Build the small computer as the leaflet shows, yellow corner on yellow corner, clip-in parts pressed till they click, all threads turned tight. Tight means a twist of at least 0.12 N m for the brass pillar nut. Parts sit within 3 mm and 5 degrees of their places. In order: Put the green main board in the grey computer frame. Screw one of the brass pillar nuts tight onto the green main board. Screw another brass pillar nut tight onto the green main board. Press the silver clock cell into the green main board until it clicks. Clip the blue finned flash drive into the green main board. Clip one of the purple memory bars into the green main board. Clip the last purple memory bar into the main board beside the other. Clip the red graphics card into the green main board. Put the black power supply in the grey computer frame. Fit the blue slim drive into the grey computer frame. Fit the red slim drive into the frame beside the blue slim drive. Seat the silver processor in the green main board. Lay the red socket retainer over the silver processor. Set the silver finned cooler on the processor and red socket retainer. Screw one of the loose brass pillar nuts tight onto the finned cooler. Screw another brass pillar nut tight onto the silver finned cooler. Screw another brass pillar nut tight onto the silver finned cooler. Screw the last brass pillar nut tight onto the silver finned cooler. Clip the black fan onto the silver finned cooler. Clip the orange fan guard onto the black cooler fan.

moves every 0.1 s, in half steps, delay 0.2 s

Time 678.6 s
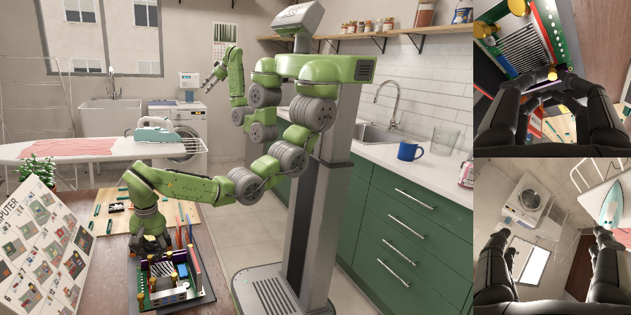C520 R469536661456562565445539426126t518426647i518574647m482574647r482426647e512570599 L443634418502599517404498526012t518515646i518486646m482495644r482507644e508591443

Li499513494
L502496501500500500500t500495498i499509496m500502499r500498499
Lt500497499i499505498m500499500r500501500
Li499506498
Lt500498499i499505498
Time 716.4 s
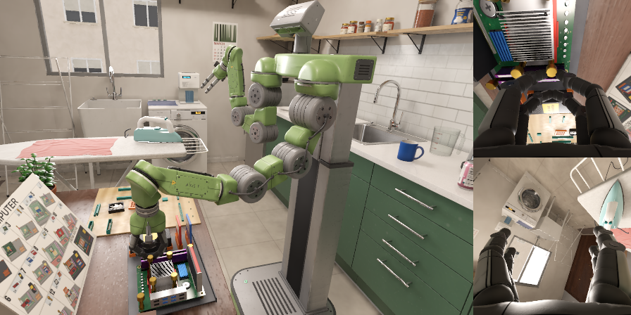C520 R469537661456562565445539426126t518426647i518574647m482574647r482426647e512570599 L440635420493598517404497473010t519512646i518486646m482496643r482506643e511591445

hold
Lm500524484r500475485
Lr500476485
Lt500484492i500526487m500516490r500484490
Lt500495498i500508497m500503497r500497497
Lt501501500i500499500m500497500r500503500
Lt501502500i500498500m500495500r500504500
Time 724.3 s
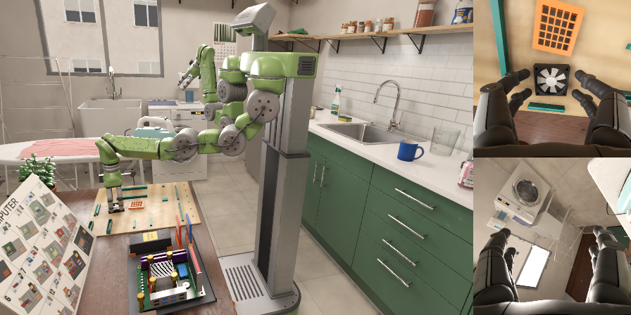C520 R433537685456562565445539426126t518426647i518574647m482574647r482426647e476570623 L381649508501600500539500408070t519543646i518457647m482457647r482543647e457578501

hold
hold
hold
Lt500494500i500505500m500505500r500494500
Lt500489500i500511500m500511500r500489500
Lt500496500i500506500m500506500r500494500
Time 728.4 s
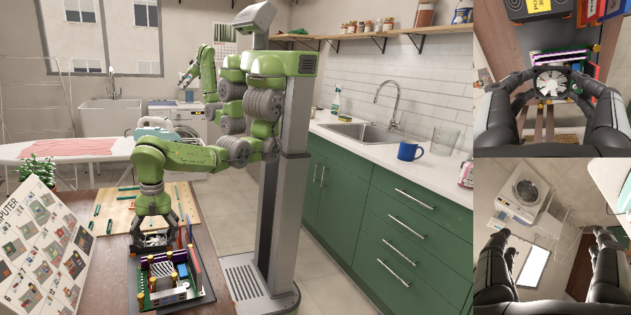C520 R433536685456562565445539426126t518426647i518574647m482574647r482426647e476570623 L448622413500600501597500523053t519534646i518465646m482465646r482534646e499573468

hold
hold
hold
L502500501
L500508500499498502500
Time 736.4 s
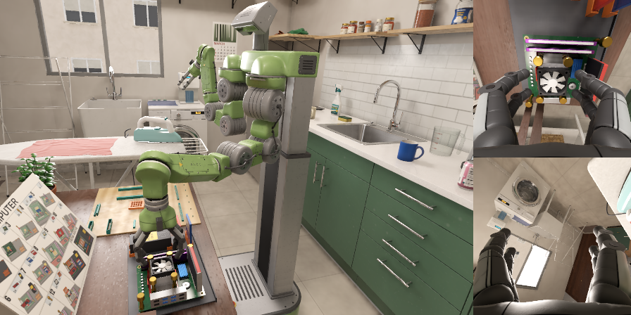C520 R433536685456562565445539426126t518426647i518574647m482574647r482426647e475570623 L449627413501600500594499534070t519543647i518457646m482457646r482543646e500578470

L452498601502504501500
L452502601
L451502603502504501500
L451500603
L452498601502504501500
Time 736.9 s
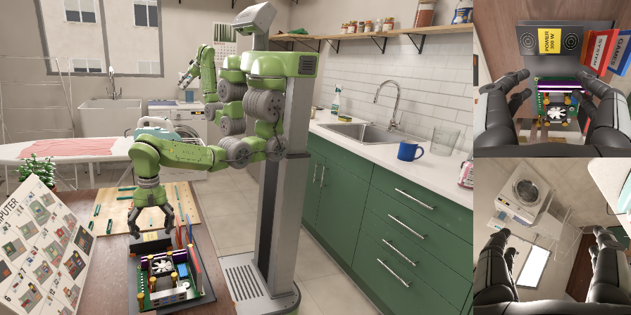C520 R433536685456562565445539426126t518426647i518574647m482574647r482426647e475570623 L436626438500600500595500531071t518544647i518457646m482457646r482543646e500578481

L452500601502504501500
L452502601502504501500
L452502601502504501500
L453504599502504501500
L453506599502504501500
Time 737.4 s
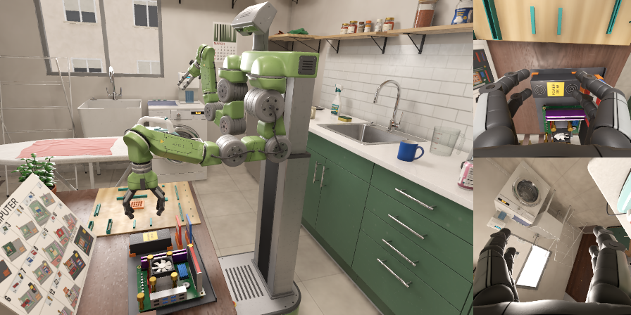C520 R433537685456562565445539426126t518426647i518574647m482574647r482426647e475570623 L425626462500600500596500528071t518544647i518457646m482457646r482543646e497578486

L452508601502504501500
L450510600502504501500
L451514599
L454518598501504503500
L456522594501504503500
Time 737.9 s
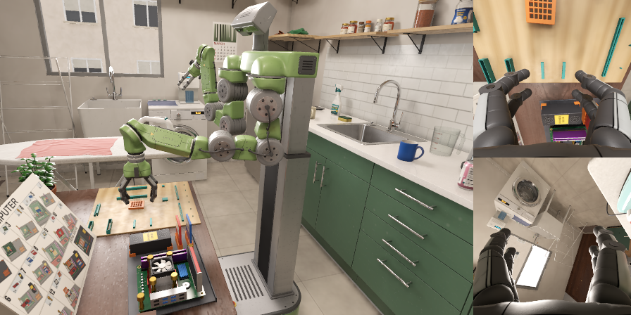C520 R433537685456562565445539426126t518426647i518574647m482574647r482426647e475570623 L412628489501600500597499525071t518544647i518457646m482457646r482543646e488576493

L459528587501504503500
L466534572
L479540545
L491542520
L498528504
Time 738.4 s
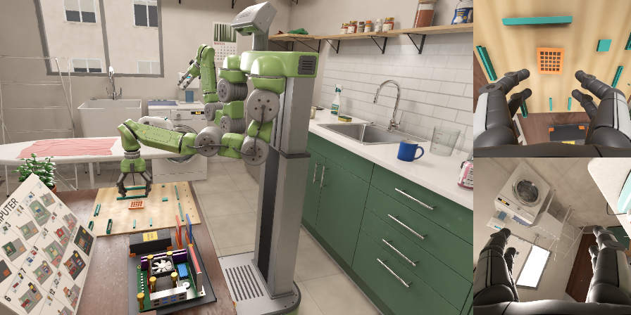C520 R433537685456562565445539426126t518426647i518574647m482574647r482426647e475570623 L400635512501600499597499522071t518544647i518457646m482457646r482543646e477575502

hold
hold
hold
hold
hold
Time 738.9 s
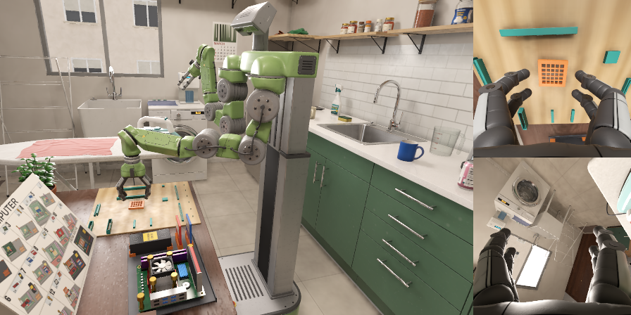C520 R433537685456562565445539426126t518426647i518574647m482574647r482426647e476570623 L399641515500600500598500522071t518544647i518457646m482457646r482543646e475577503

hold
L504498497
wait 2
L503502499500502500500
L503516504
L502530510500502500500
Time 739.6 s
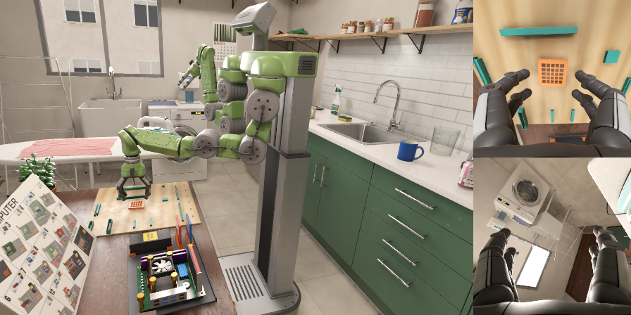C520 R433537685456562565445539426126t518426647i518574647m482574647r482426647e476570623 L399641515500600500598500522071t518544647i518457646m482457646r482543646e476578503

L501536507
L501534503
L503526499
L503518499
L503508499
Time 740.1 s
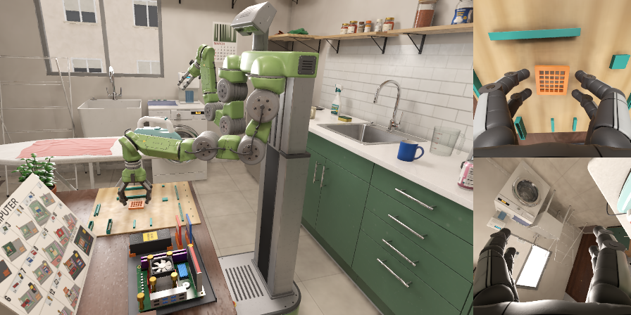C520 R433537685456562565445539426126t518426647i518574647m482574647r482426647e476570623 L399648516500600500598500521071t518544647i518457646m482457646r482543646e475580504

hold
hold
hold
Lt500494500i500506500m500506500r500494500
Lt500489500i500511500m500511500r500488500
Lt500499500i500502500m500502500r500498500
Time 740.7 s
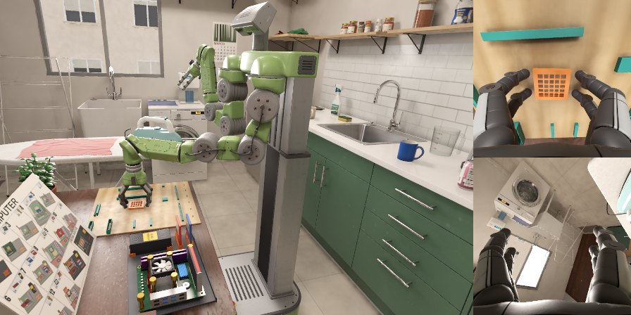C520 R433537685456562565445539426126t518426647i518574647m482574647r482426647e476570623 L399650516500600500598500521071t518544647i518457646m482457646r482543646e475581504

Lt500492499i500513499m500513499r500487499
Lt500482496i500527494m500527494r500474494
Lt500470492i500541486m500541486r500459486
Lt500471491i500540485m500541485r500458484
Li500540485
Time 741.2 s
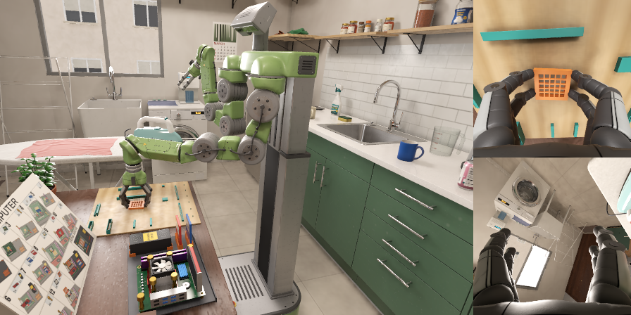C520 R433537685456562565445539426126t518426647i518574647m482574647r482426647e476570623 L399650516500600500598500521054t518536646i518466646m482465646r482535646e475581504

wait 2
L501482498
L503462495
L505442480
L512432461
L517430435501498498500
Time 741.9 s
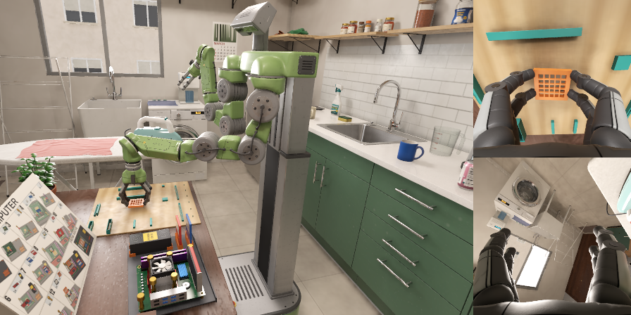C520 R433537685456562565445539426126t518426647i518574647m482574647r482426647e476570623 L399645516500600500598500521053t518535646i518465646m482465646r482535646e476579503

L523436414
L529446401500496500500
L532454396500496500500e522496462
Re498500499 L535462393e520508463
L539470390499496497500e518506462
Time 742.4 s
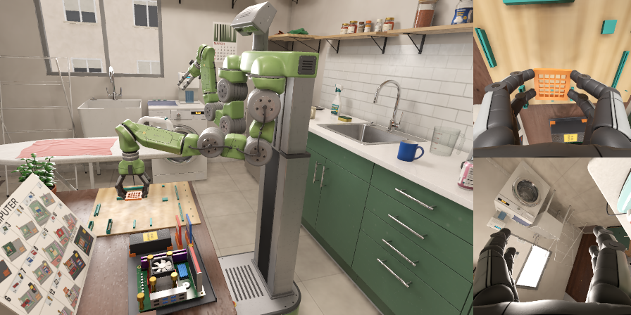C520 R433537685456562565445539426126t518426647i518574647m482574647r482426647e475570623 L404630496499600500597501523053t518535646i518465646m482465646r482534646e482574495

Re501500498 L540476391e517510464
L543478390498496499500e519506465
L547486392498496499500e521504466
L549488391498496499500e521498466
L552492394501496498500
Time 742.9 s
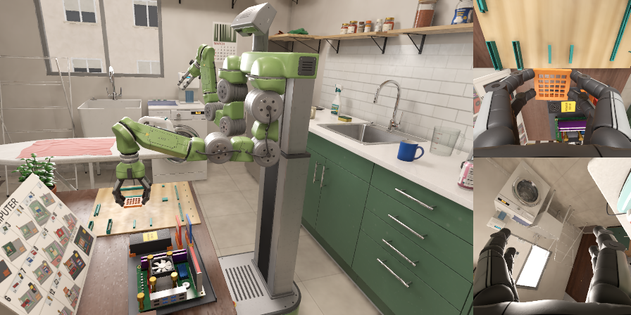C520 R433537685456562565445539426126t518426647i518574647m482574647r482426647e476570622 L414622469499600500597501526053t518535646i518465646m482465646r482534646e488577486

L554494395501496498500
L558498397498496499500
L559498398497496501500
L562498401498496499500
L564500402498496499500
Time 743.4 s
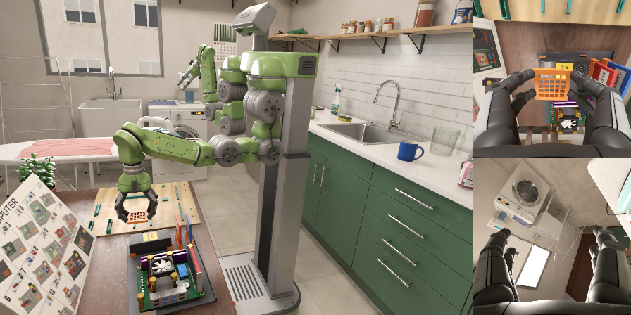C520 R433537685456562565445539426126t518426647i518574647m482574647r482426647e476570622 L426621444500600501596500529053t518535646i518465646m482465646r482534646e492576478

L566500403498496499500
Re501500498 L567500405498496499500e513510462
L566504412498496499500
L561512423
L545522446500498500500
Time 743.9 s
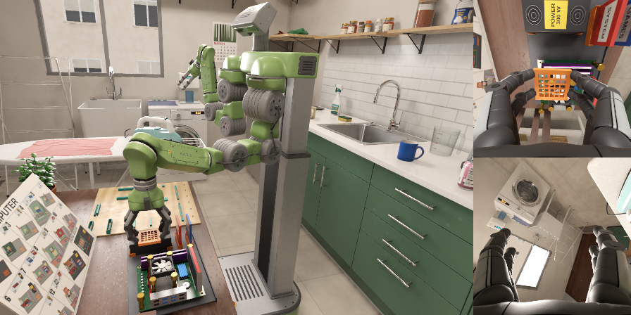C520 R433536685456562565445539426126t518426647i518574647m482574647r482426647e476570622 L444621416500600500595500532053t518535646i518465646m482465646r482534646e497578467

L529526467
L514520484
L504508495
hold
L501498503498500499500
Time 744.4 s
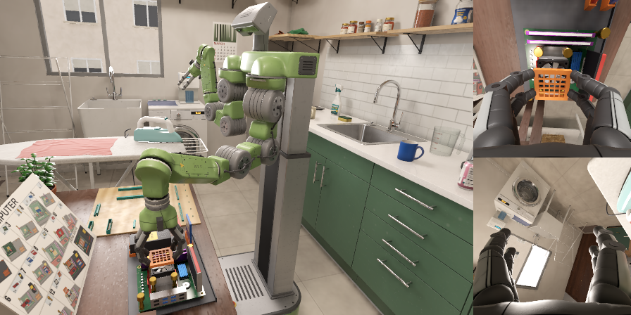C520 R433536685456562565445539426126t518426647i518574647m482574647r482426647e476570622 L452627406500600501594500534053t518535646i518465646m482465646r482534646e499581464

L502498501
hold
L502500501
L502508505499498502500
L502516510499496502500
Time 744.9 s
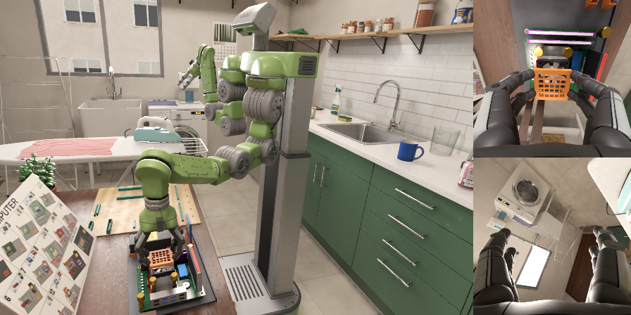C520 R433536685456562565445539426126t518426647i518574647m482574647r482426647e476570622 L452627406500600500594500534053t518535646i518465646m482465646r482534646e499581464

L503520508
L503516504
hold
L502502501
hold
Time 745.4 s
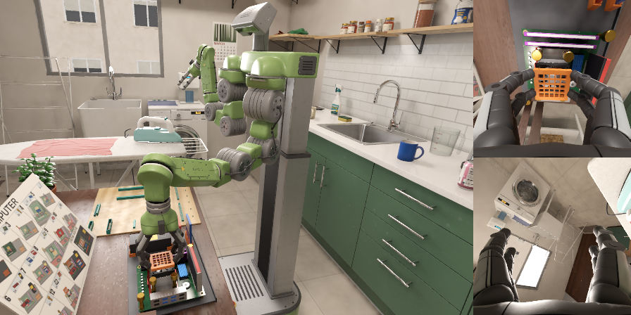C520 R433536685456562565445539426126t518426647i518574647m482574647r482426647e476570622 L452630407500600500594500535053t518535646i518465646m482465646r482534646e500583466

hold
hold
hold
hold
L502500501
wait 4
L501502503
L501504503501500498500
L502504501
L500504500
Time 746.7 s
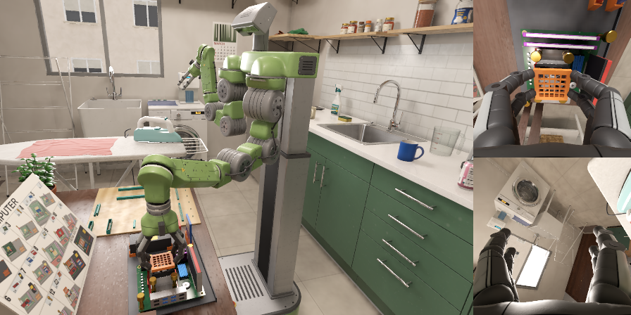C520 R433536685456562565445539426126t518426647i518574647m482574647r482426647e476570622 L452631407500600500594500535053t518535646i518465646m482465646r482534646e500584466

L502506501
L502506501
L503506499
L503506499
hold
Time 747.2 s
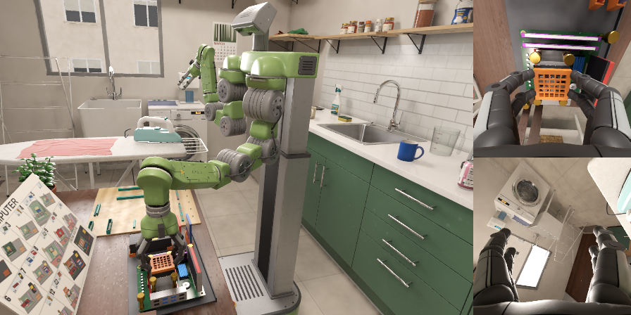C520 R433536685456562565445539426126t518426647i518574647m482574647r482426647e476570622 L452633407501600500594499535053t518535646i518465646m482465646r482534646e500584466

hold
hold
L502496501
L503490499
L503490499
hold
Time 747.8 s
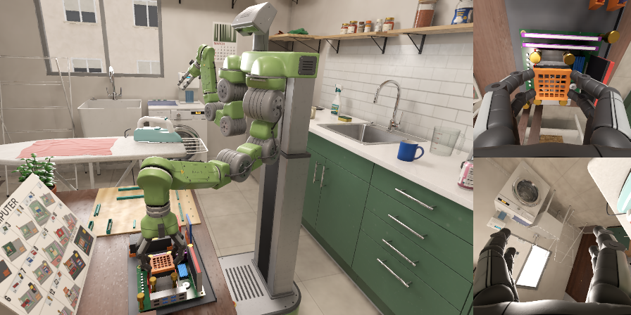C520 R433537685456562565445539426126t518426647i518574647m482574647r482426647e476570622 L452632407501600500594499535053t518535646i518465646m482465646r482534646e500584466

hold
hold
hold
L502500501499500502500
hold
L502502501
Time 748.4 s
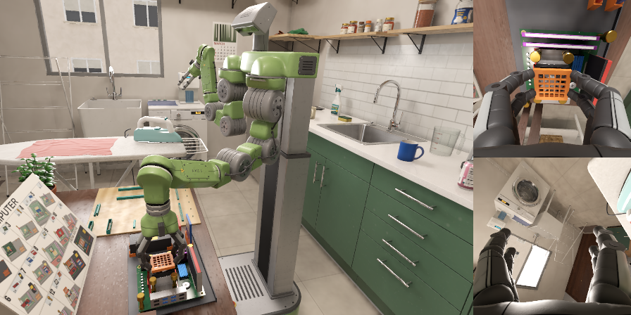C520 R433536685456562565445539426126t518426647i518574647m482574647r482426647e476570622 L452631407501600500594499535053t518535646i518465646m482465646r482534646e500583466

L500504500
L502506501
L502506501
L502506501
hold
